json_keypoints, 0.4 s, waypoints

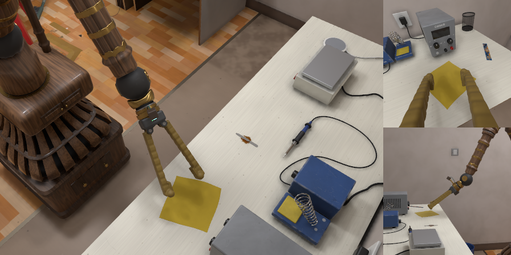R 902 -7 872, 75 -23 -62, -30 -96 0, 80. Camera 1204 -354 1778, -36 46 -81, 78 63 1
{"arm": {"points": [811.5, 20.9, 945.6, 916.6, 41.0, 871.8, 886.9, -54.8, 871.6]}}

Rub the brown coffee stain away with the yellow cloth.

{"arm": {"points": [847.9, 9.2, 905.1, 953.0, 29.2, 831.2, 923.4, -66.6, 831.0]}}
